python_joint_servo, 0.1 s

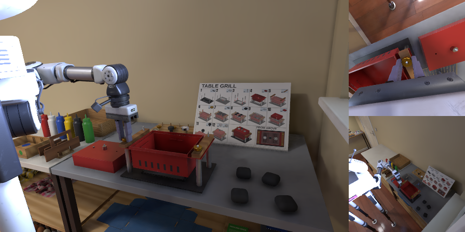R joints -53 101 80 142 77 87 -81, 522 -104 146, 2 -1 -100, 15 99 -1, 26. Torso joints 622. Base. Camera -59 -578 423, 87 41 -28, 41 -91 -6
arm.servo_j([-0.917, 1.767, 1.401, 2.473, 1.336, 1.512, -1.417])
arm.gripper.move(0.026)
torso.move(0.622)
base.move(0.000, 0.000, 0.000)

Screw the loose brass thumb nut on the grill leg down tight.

arm.servo_j([-0.902, 1.726, 1.389, 2.474, 1.355, 1.560, -0.937])
arm.gripper.move(0.000)
